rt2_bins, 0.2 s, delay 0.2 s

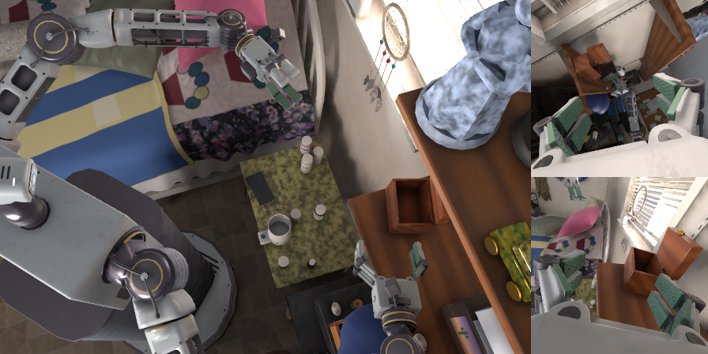R 326 -661 100, 84 42 -33, 45 -89 0, 106. L 533 -320 183, -38 -93 0, -13 5 99, 106. Camera 48 -544 1013, 31 20 -93, 48 -88 -3

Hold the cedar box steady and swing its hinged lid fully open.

0 128 128 128 128 128 128 14 128 128 128 128 128 128 14
